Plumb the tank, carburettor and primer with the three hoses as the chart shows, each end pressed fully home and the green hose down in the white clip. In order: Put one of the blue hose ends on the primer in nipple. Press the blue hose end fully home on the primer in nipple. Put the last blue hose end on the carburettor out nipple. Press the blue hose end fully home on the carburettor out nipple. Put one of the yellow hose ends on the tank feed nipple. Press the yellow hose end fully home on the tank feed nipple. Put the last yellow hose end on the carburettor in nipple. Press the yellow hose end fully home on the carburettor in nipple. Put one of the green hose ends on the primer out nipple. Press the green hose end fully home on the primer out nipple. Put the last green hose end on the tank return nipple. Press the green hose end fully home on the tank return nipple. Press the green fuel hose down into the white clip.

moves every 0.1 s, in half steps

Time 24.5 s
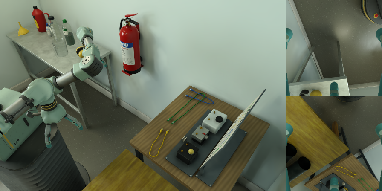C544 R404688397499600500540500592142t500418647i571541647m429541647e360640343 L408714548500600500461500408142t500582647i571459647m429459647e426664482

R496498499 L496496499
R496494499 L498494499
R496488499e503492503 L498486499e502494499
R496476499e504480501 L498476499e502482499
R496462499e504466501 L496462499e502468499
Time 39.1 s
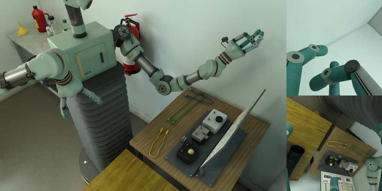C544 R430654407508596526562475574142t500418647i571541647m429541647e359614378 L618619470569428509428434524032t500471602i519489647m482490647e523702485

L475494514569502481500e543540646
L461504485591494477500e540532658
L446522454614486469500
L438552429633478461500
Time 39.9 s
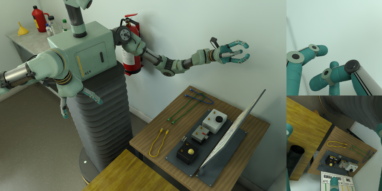C544 R430654407508596526562475574142t500418647i571541647m429541647e359614378 L602638453552453429418495443032t500471602i519489647m482490647e531709534

L465658484639474438500e509464610
L473656509635478439500e508458600
L480648530628484441500e507456589
L485636548621488444500e508452579
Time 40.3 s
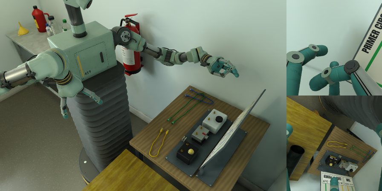C544 R430654407508596526562475574142t500418647i571541647m429541647e359614378 L597667452555499416438566458032t500471602i519489647m482490647e532703553

L490620559614492448500e506452568
L492602566602494453500e507454558
L494582567592498459500e506456547
L495566565580498464500e506462539
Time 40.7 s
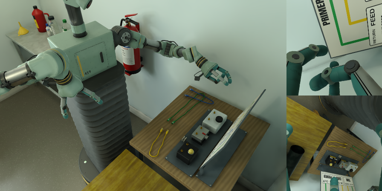C544 R430654407508596526562475574142t500418647i571541647m429541647e359614378 L597688463563532429463592509032t500471602i519489647m482490647e533696564

L496548559568500471500e506464531
L495536548554500477500e504472522
L496522538540500484500e505480514
L496512524526500488500e502490507
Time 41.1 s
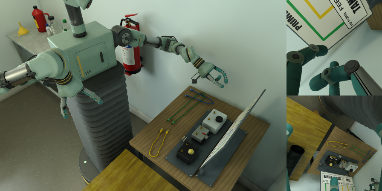C544 R431654407508596526562475574142t500418647i571541647m429541647e359614378 L596696472569545443477588541032t500471602i519489647m482490647e533690569

L498504514e501496502
hold
hold
hold
hold
